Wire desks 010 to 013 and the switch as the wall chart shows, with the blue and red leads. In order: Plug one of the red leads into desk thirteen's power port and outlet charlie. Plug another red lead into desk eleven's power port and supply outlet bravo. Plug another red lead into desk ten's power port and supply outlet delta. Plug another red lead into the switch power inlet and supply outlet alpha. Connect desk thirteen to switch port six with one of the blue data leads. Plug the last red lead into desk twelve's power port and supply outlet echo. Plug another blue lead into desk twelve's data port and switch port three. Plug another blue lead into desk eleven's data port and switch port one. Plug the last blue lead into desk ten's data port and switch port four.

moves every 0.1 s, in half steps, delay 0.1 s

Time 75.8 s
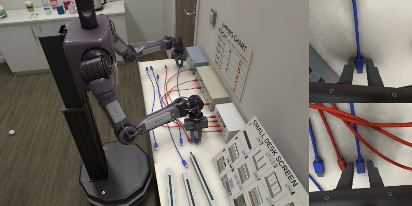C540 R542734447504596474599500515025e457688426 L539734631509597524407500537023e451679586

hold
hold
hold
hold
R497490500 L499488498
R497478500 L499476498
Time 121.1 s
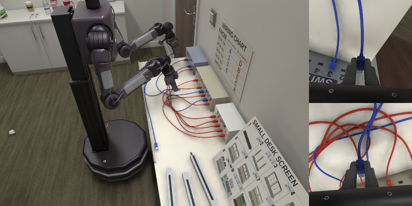C540 R527715539533594500511496599013e435692493 L534716648527596510464500593014e442688621

R564498582497468502500 L538520519499532506500
R566502573498474504500 L533530515500528503500
R567510558498480504500 L524534512501522502500
R567520535498488504500 L512528506500514500500
R565528517499494506500 L504518502e501492529
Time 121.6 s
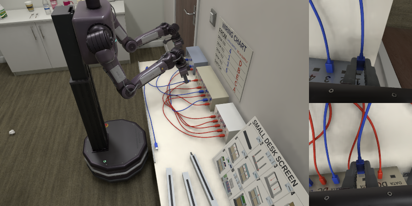C540 R546718557528596504489499599013e455688510 L542724652525597503487500599014e448683630

R546532506499498506500 L499508498
R529532499498502504500
R511524495 L498498497
R501512494500500500500
hold
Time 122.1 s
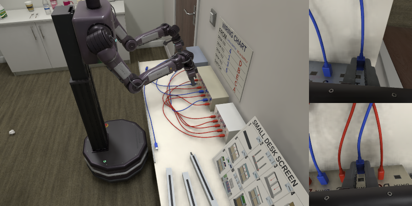C540 R554725558525597503488500599013e461685514 L543726652526597503488500599014e448683632

hold
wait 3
R498500494 L496496495
hold
hold
hold
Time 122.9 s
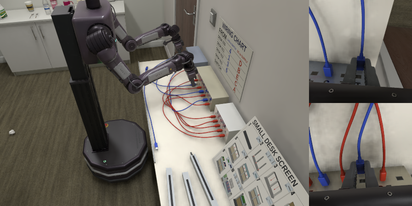C540 R554725557525597503488500599013e460685513 L542726652526597503487500599014e448683631

R502498499500500503500 L502496499
R506496501499500506500 L506496498
R511496502 L512498499
R518498502 L517498500
R521498502 L520498500
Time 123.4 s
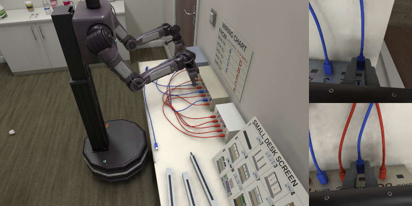C540 R557725558522597502488500599013e464683515 L545726652525597503488500599014e450682633

R518498502 L518496502
R514498499 L513496501
R510498500
R506498498 L504496499
hold
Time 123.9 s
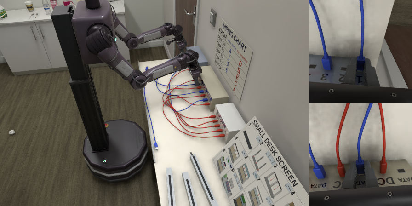C540 R559725558522598502488500599013e467681517 L548726652525597503488500599014e452680634

L503496500
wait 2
R509498499 L506496501
R512498499 L510496500500500497500
R520498500501500494500 L517496503501500494500
R526498501501500492500 L524496502501500492500
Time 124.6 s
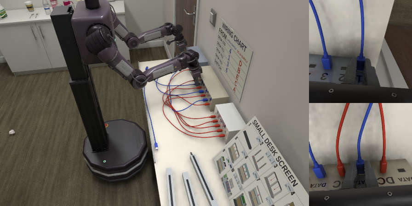C540 R560725558522598502488500599013e468681517 L549726653526597503488500599014e453679635

R526498501501500492500 L522496504501500492500
R523498501501500492500 L521496502501498492500
L521496502501498492500
hold
hold
R516498501502500496500 L514496502501498494500
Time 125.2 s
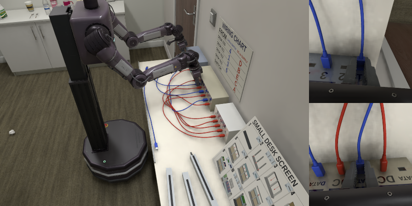C540 R561725558523597502488501599013e468680517 L549726653527596503489500599014e453679636

R509498499502500499500 L506496501500498497500
R502498499 L500496500500498500500
R495498496501502502500 L496496498
L494496499500500500500
R495498496500500500500
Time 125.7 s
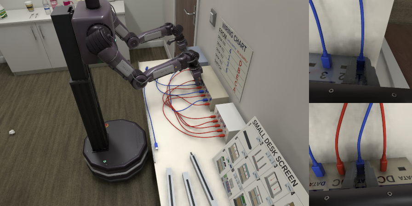C540 R561725558522598503488500599013e467681517 L549726653526597503488500599014e453680635

hold
hold
R498498497 L499496498
R500498497500500500511 L499496498500498500511
hold
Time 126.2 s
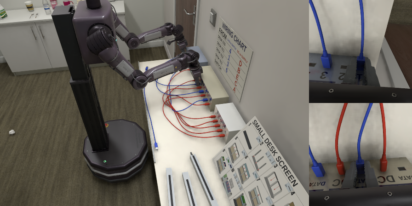C540 R561725558522597503488500599013e467681517 L549726653525597503488500599014e453680635

L499496498
L499496498502500499500
hold
hold
R497496500 L496496498
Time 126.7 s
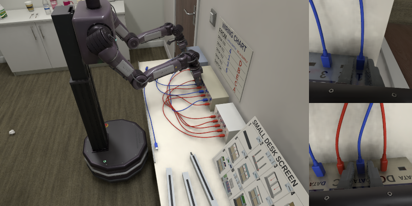C540 R561725558522597503488500599024e467681517 L549726653526597503488500599025e452680635

R493488497 L493490497
R488478497 L488478497
R477462492500502500500 L478460494
R468452486502504499500 L469448491500498500500
R463462470502510496500 L462458488500490500500
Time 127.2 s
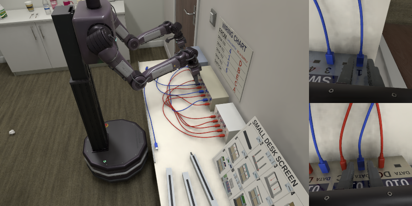C540 R556718557523597503489500599024e464683516 L545718652526596503487500599025e452681628

R462480448503518493500 L459476485500482500500
R457494430503526493500 L453490482500474497500
R452498416504532495500 L449496480501470494500
R449498413504532495500 L448498479501468494500
R448500412502534496500 L448498479501466494500e450522489
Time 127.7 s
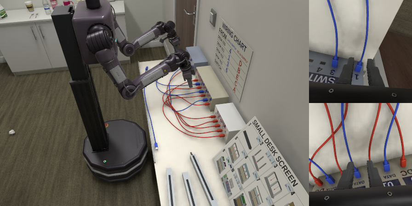C540 R544715538529596499514496599024e449690503 L532715647528596511463500593025e441688619

R451500412502534496500 L448500479499466496500e450518489
R451500412500534497500 L449500478496468495500e447516492
R448500412500534500500 L449500478498468497500e448512493
R448500412500534500500 L448500479497468500500e454508494
R451500412500534500500 L446500480497468502500e460506489
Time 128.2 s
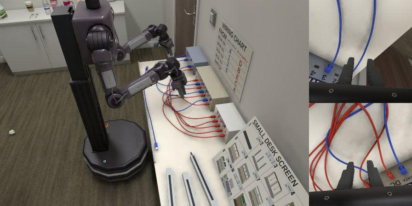C540 R530715513529595491545495589024e433692490 L518715642526595518436503576025e426692616

R451500412500532500500 L446500480497468502500e465504489
R448500412500532503500 L447500482498466504500
R448498412500534503500 L448500479497468507500
R449500413500534503500 L446500480497468507500
R448500414498534501500 L448500479497466507500
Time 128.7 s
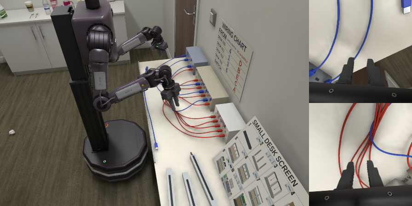C540 R517715488524596483571495570024e419690484 L503715636516596523415502552025e416693613

R448498414498534501500 L449500480499468506500
R449498413500534503500 L447500482500468503500
R449500413500534503500 L447500482498468501500e463498493
R449500413498534501500 L447500482500468500500e463496493
R449504413498534501500 L448504479500466500500
